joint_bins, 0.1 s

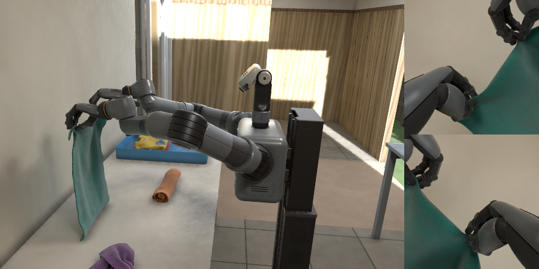R joints 76 54 -51 104 32 -64 52, 707 -76 1250, 61 0 -79, 76 27 59, 0, tips 17 44 121, 25 60 125, 6 58 125, -13 51 121. L joints 118 70 -107 108 37 -40 82, 708 101 1235, 60 0 -80, -77 27 -58, 1, tips 18 -44 121, 25 -61 124, 6 -62 125, -13 -55 121. Torso joints 627. Base. Camera 143 1263 1605, 9 -95 -30, -99 -11 3

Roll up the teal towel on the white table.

123 131 128 137 126 125 132 0 128 128 128 128 128 128 128 128 128 128 128 128 126 132 127 137 124 125 133 0 128 128 128 128 128 128 128 128 128 128 128 128 130 128 128 128
